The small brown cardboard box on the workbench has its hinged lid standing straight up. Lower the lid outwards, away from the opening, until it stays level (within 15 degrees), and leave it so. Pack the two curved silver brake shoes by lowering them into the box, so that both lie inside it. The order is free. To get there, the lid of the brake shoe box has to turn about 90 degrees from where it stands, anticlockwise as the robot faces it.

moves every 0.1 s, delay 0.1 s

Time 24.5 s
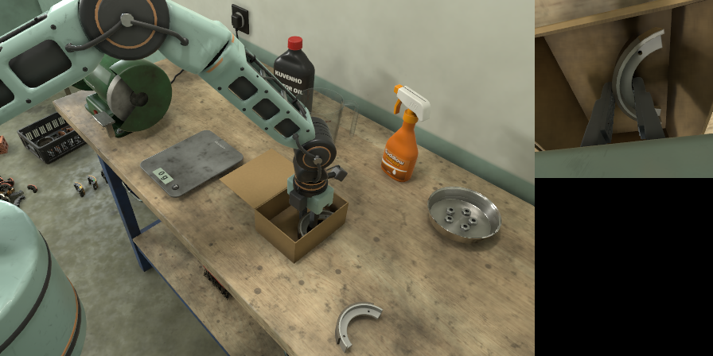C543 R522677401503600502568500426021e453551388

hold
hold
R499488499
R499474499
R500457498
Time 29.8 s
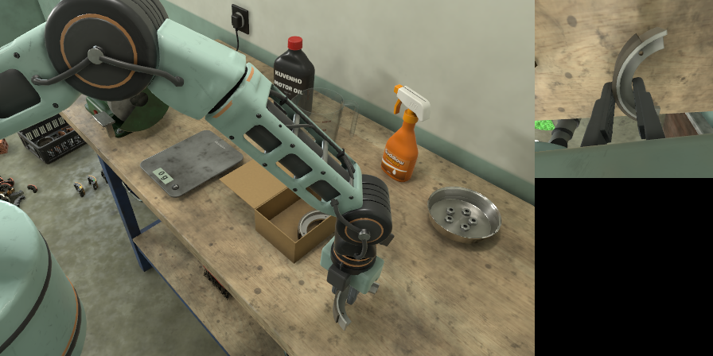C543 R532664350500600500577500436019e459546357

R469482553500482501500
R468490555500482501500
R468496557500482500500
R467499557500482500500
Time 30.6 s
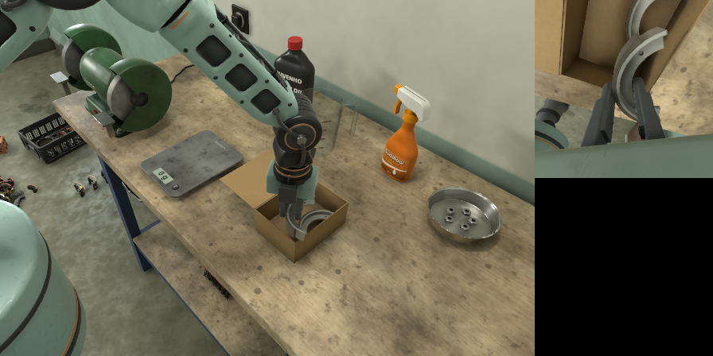C543 R510657389500600499597500477019e445530376

R490499516501489500500
R495499506
hold
R500499500
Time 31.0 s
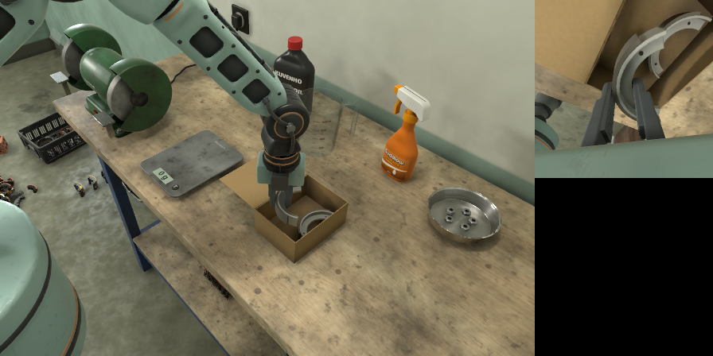C543 R506657396500600500599500489019e444528378

hold
R500502500
R501516500500499500500
R501532500500498500500
R501543500
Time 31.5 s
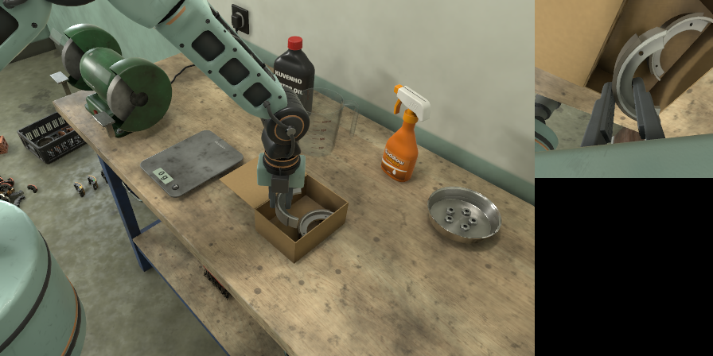C543 R506660396500600500600500490019e444529379

R500543500
R500532500
R500521499
R500511499
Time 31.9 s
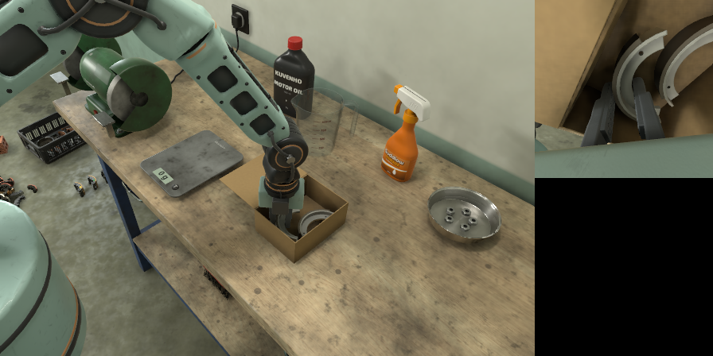C543 R507675396500600500600500491019e450539380

R499506499500500500510
R499502500500500500509
hold
hold
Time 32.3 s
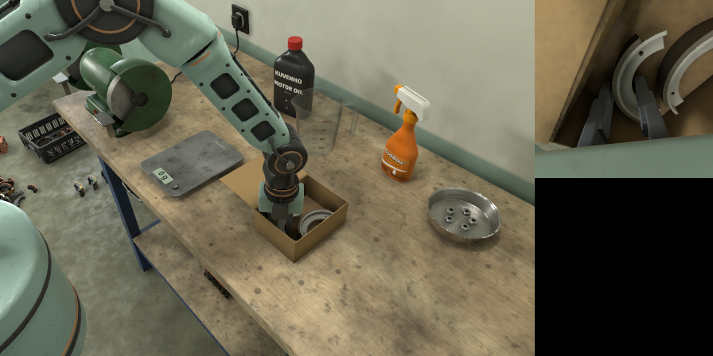C543 R506677396500600500600500491030e452541380

hold
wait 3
R500487500
R500474500
R500456500
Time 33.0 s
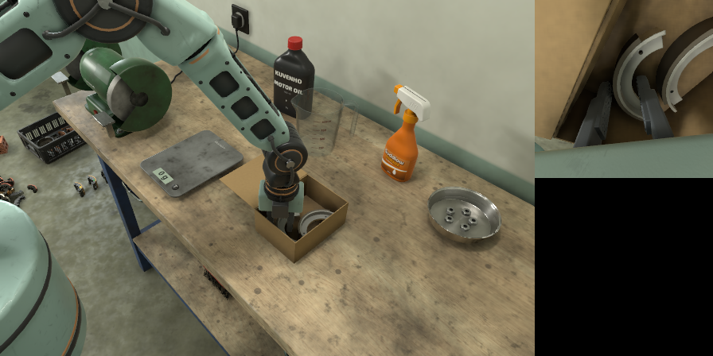C543 R507675396500600500600500491028e451541380

R499447499500500500540
R496440498500500500540
R490440496499500500540
R480444493499500500540
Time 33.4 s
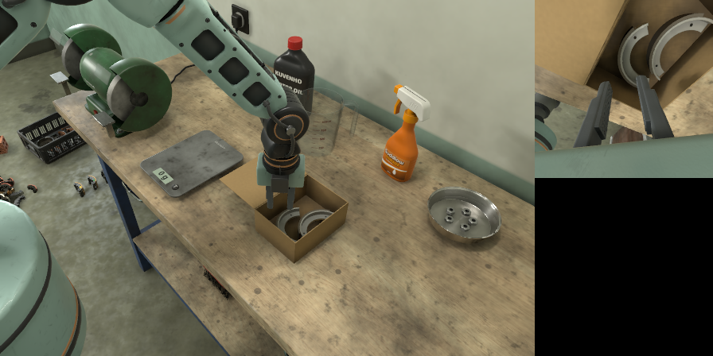C543 R506656395500600500600500491028e444529378

R472451490500500500540
R470463490500500500540
R475474491
R484486495
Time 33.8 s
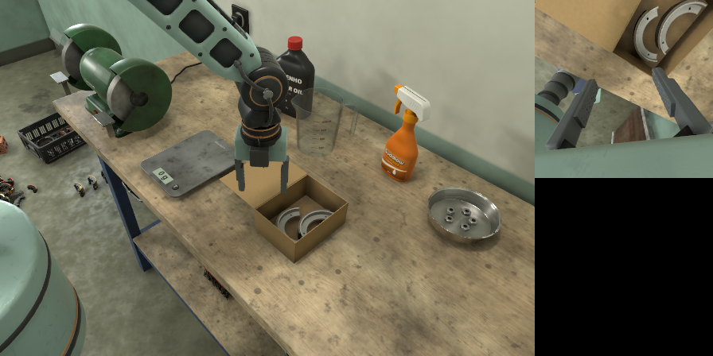C543 R496639392501600500600499491068e432514374

R493494498500500501500
hold
hold
hold
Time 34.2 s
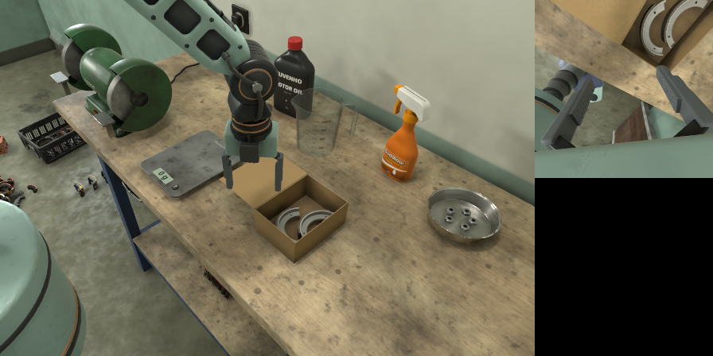C543 R493636391500600500600500491080e428510373

hold
hold
hold
hold
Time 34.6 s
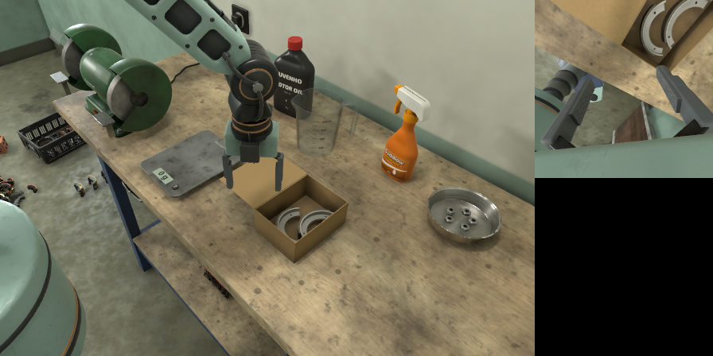C543 R493636392500600500600500491080e428510373

R500500499
hold
hold
hold
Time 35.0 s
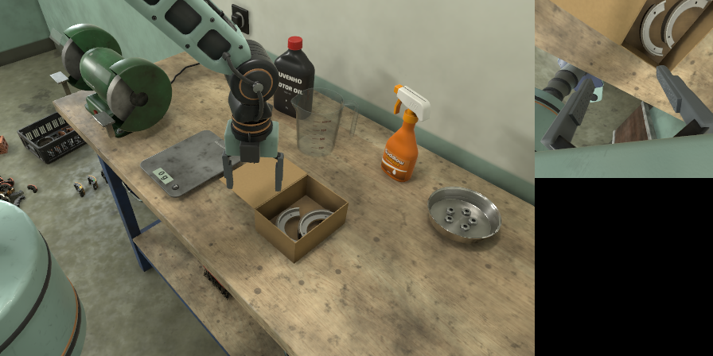C543 R493636391500600500600500491080e428510373

done
